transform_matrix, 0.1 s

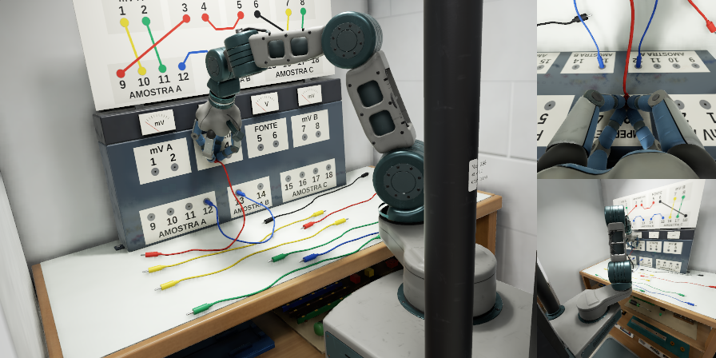R 672 104 204, 55 -1 -84, 61 69 39, 11, tips 0 -16 157, 15 0 156, 0 13 156, -13 0 156. Base. Camera -341 549 441, 83 -49 -28, -53 -84 -10
matrix: -0.573 0.610 0.547 0.672 0.723 0.691 -0.013 0.104 -0.386 0.388 -0.837 0.204; gripper: 0.011; thumb: 0.000 -0.016 0.157; index: 0.015 0.000 0.156; middle: 0.000 0.013 0.156; ring: -0.013 0.000 0.156
base: 0.000 0.000 0.000

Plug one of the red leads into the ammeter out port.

matrix: -0.573 0.610 0.547 0.672 0.723 0.691 -0.013 0.103 -0.386 0.388 -0.837 0.204; gripper: 0.021; thumb: 0.000 -0.021 0.157; index: 0.021 0.000 0.158; middle: 0.000 0.019 0.157; ring: -0.020 0.000 0.157
